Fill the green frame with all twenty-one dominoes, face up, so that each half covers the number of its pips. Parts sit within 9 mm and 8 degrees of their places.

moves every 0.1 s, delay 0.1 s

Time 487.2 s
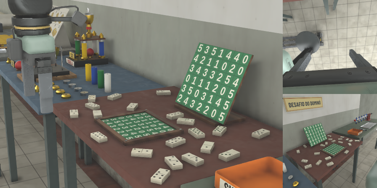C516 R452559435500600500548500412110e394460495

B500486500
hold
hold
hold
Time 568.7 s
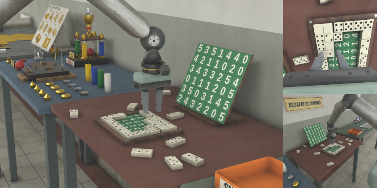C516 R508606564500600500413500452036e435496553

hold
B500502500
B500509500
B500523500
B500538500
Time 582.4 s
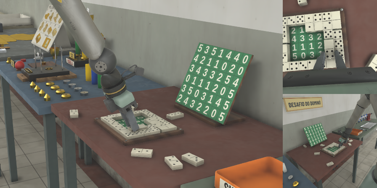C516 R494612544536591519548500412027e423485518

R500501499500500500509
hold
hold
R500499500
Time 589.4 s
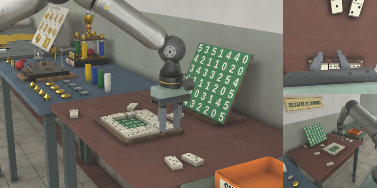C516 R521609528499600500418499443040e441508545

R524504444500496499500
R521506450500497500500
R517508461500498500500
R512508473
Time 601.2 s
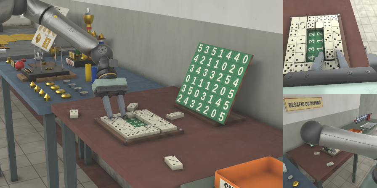C516 R480613569525576441412493454036e389523621

R500499500
R500492500
R501486498500500500504
R506490488503501501500
R513497476506501503500
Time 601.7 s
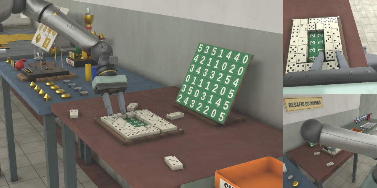C516 R480609568525577441412493454039e388521621

R520498463509502504500
R524497455511503505500
R527497451513503505500
R528498450513503505500
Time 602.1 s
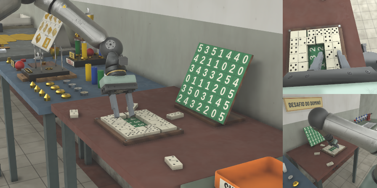C516 R488608554519585450411494456040e404511608

R527499449513504505500e546487445
R527500450513504504500
R527501450513503504500
R527502450513503504500
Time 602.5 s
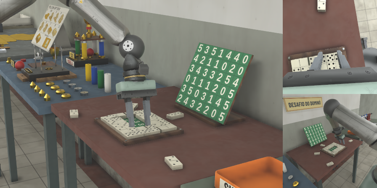C516 R500608532510594467409495460040e425505584

R527504450513504503500
R527505450513504503500
R525506453512504503500
R522507458511503502500
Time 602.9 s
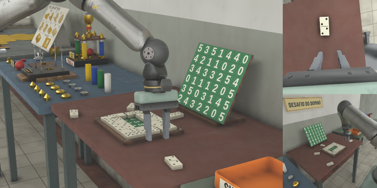C516 R512609510503599485407498464040e440509556

R517508467509503501500
R512508477507502501500
R506506490
R502502496
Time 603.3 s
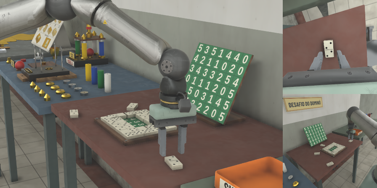C516 R520612495500600499405499468040e447520536

hold
hold
R500507501
R500513501
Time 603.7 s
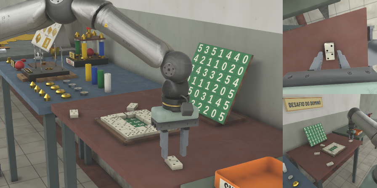C516 R520613494500600500405500468040e447521535

R500511500
R500504500500500500460
hold
hold
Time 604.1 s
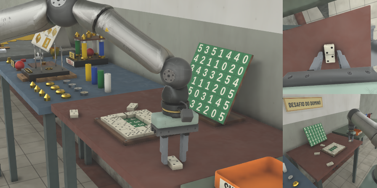C516 R520617494500600500405500468035e448523535

hold
R500498500
R500489500
R499480502500498500500
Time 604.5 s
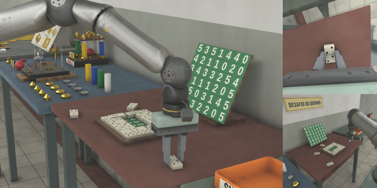C516 R520616494500600500405500468027e448523535

R495479514500489500500e493482513
R491483528500478500500e490476522
R486488543500466500500
R482492553500457500500
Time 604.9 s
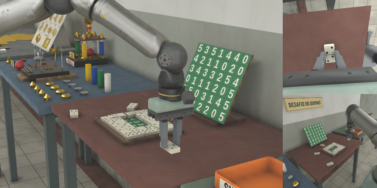C516 R518608502500600500416500446027e445515540

R480496559500453501500
R480498559500452501500
R480501558500452500500
R480502558500453500500
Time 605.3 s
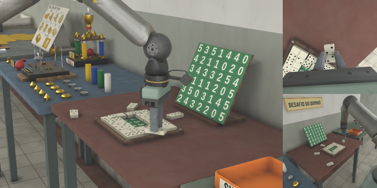C516 R509606528500600500472500404027e437501551

R481504555500455501500
R483505549500460501500
R487506538500469500500
R491506527500478500500
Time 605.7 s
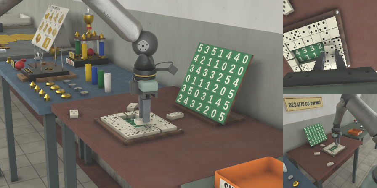C516 R501608551500600500535500406027e430495558

R495505514501489500500
R499502504501497500500e499501503
hold
hold
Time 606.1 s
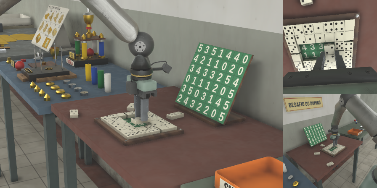C516 R499610556500600500549500413027e429494560

hold
hold
R501507500
R501513499
R501511498
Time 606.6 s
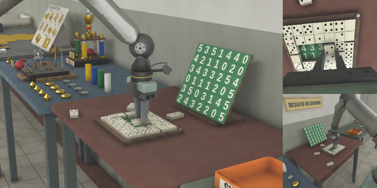C516 R500612556500600500548500412027e430495560

R500504497
R499501498
R499501499499500500510
R500500499499500500509
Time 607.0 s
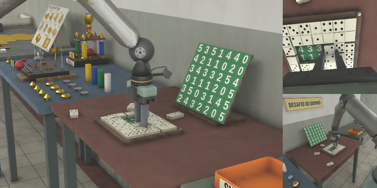C516 R500614555500600500548500412027e431496560

R500500499500500500500
hold
R500499501
R500492501
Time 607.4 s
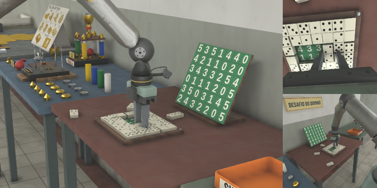C516 R500614555500600500548500412036e431496560

R500487502500499500504
R498490512500495500500
R496497525500490500500
R494499539500484500500
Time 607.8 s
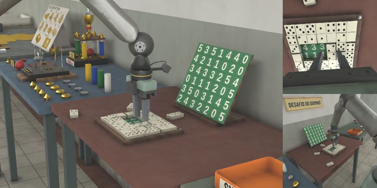C516 R499610559500600500553500415040e429494560

R493497548500480500500
R492496552500478500500
R492498553500478500500
R492500552500478500500
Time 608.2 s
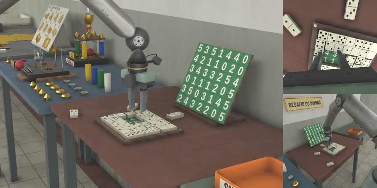C516 R496609580500600500576500435040e426494567

R492503552500478500500
R492504549500479500500
R494506545500482500500
R495508534500486500500
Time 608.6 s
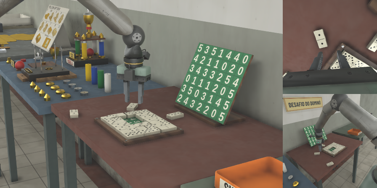C516 R493610602500600500593500463040e425497575

R496509524500490500500
R498506512501495500500
hold
R500500499500500500500
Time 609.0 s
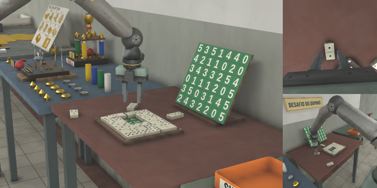C516 R491613611500600500597500475040e425501579

hold
R500501500
R500507500
R500512500500499500500e502507505
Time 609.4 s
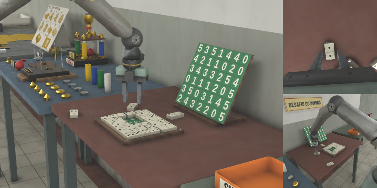C516 R491613611500600500597500475040e425501580

R501510500
R501503500500500500460
R500500500
hold
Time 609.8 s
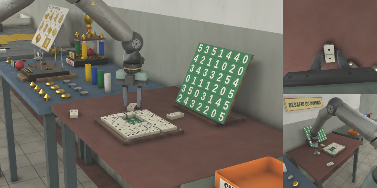C516 R491617611500600500597500475027e426503581

hold
R500498500
R500489500
R500480498500499500500
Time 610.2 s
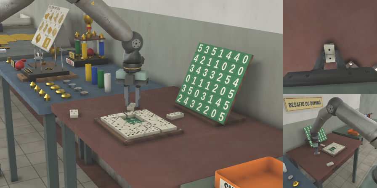C516 R491616611500600500597500475027e426503581

R500479487500493500500
R500483473500487500500
R501487458500482500500
R500492448500477500500
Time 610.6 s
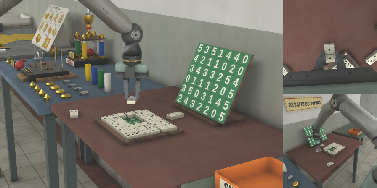C516 R491607603500600500599500489027e424497576

R501497444500475501500
R500500444500474501500
R500503447500476500500
R500505452500478500500
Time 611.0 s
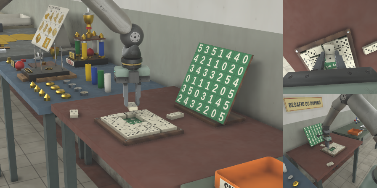C516 R492606578500600500596500527027e426490560

R501507463500483500500
R501507475500488500500
R500505488
R500502496500498500500
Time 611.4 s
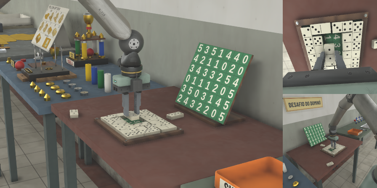C516 R492609564500600500588500548027e428489548

hold
hold
R499507501
R499513501
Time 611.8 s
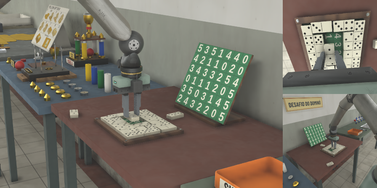C516 R492610563500600500587500549027e428489548

R500511498
R500505495
hold
R500500499500501500510
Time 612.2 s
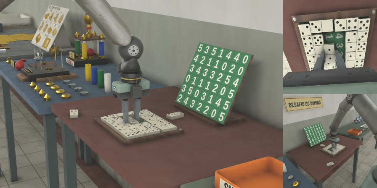C516 R491614563500600500587500549027e430491548

R500500499500500500509
hold
hold
R500499501
R500492500
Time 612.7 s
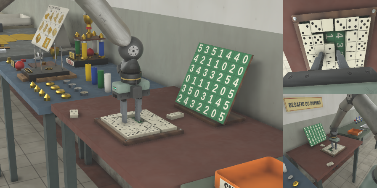C516 R491614562500600500587500548036e430491547

R502486501499502500504
R510490507500512500500
R521498515500524500500e506512519
R533499521500536500500
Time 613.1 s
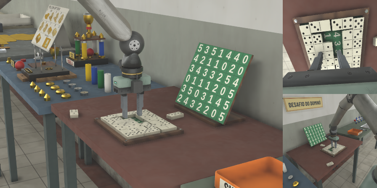C516 R493610564500600500591500541040e428490548

R541496527500545500500
R544498528500549500500
R544501529500549500500
R542503527500547500500
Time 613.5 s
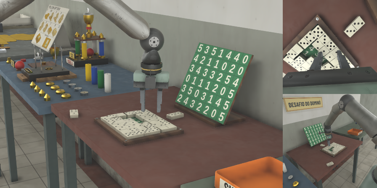C516 R510609574500600500598500479040e435502560

R538506524500542499500
R530509519500533499500
R521509514500523499500
R511506507500512499500
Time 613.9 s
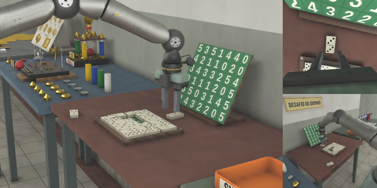C516 R526611585499600500567500426040e442523568

hold
hold
hold
hold
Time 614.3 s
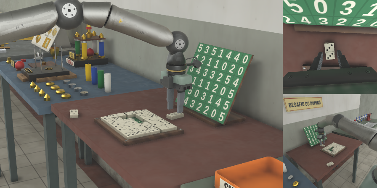C516 R528613586500600500559500419040e444529568

hold
R501500500
R502500499
R501500499
hold
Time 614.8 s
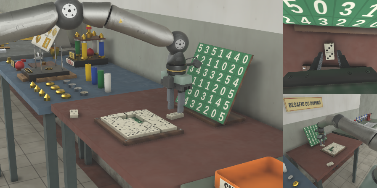C516 R529613586500600500559500419040e444529568

hold
R500507501
R500513501
R500510500
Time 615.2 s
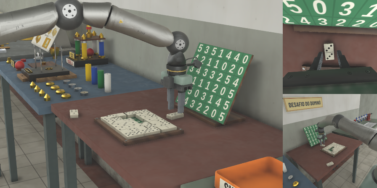C516 R529614586500600500559500420040e444530568

R500503500500501500460
hold
hold
hold
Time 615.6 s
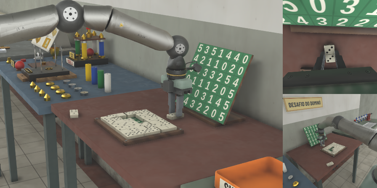C516 R529616586500600500559500419027e444531568

R500499500
R500490500
R499480499500498500500
R492478494500488500500
R482483489500476500500
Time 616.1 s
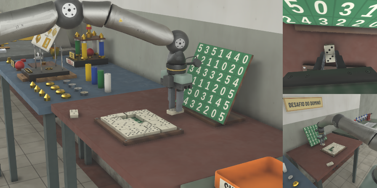C516 R528611586500600500562500421027e444528568

R472488483500464500500
R466493479500455501500
R463497477500451501500
R462500477500451500500e484462481
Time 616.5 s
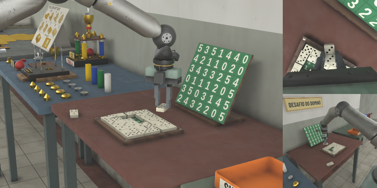C516 R516607578500600500595500468027e438509564

R464502479500453500500
R468505481500457501500
R475507484500466501500
R483506489500477500500
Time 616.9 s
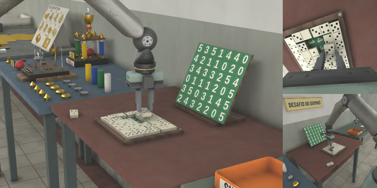C516 R501608569500600500594500534027e431495555

R491504495500488500500
hold
hold
hold
R501502499
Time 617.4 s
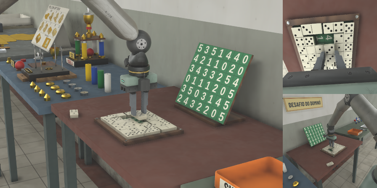C516 R497609567500600500587500549027e430492551

R501504498
R501507498
R500509499
R500508498
